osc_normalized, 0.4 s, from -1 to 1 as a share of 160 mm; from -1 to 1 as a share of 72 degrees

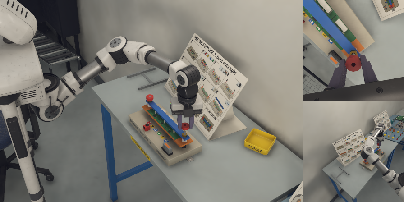R 702 -295 144, 0 0 -100, 96 -29 0, 30. Base. Camera 178 -1259 1097, 30 74 -61, 93 -37 0

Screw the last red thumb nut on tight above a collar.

[0.003, 0.006, -0.080, 0.000, 0.000, 0.000, 1.00, 0.000, 0.000, 0.000]
